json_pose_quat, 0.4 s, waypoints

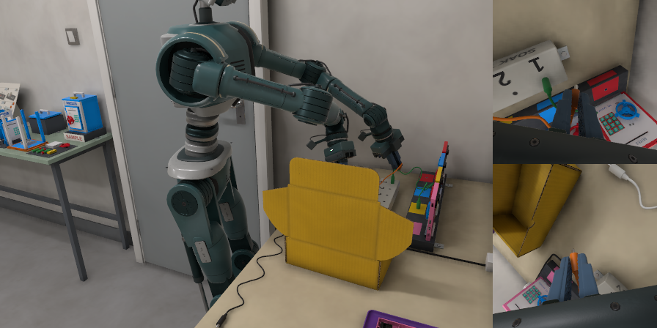R 434 -21 132, 20 -47 -86, -47 72 -50, 10. L 615 214 101, 42 16 -89, 63 66 41, 11. Base. Camera 405 -1186 676, -21 90 -38, 98 21 -6
{"right": {"position": [0.434, -0.021, 0.132], "rotation": [0.034, -0.264, 0.928, -0.261], "gripper": 0.010}, "left": {"position": [0.615, 0.214, 0.101], "rotation": [0.167, 0.383, 0.895, 0.158], "gripper": 0.011}, "base": [0.000, 0.000, 0.000]}

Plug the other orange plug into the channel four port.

{"right": {"position": [0.463, -0.006, 0.151], "rotation": [0.144, -0.130, 0.957, -0.214], "gripper": 0.000}, "left": {"position": [0.644, 0.183, 0.105], "rotation": [0.264, 0.218, 0.937, 0.075], "gripper": 0.000}}
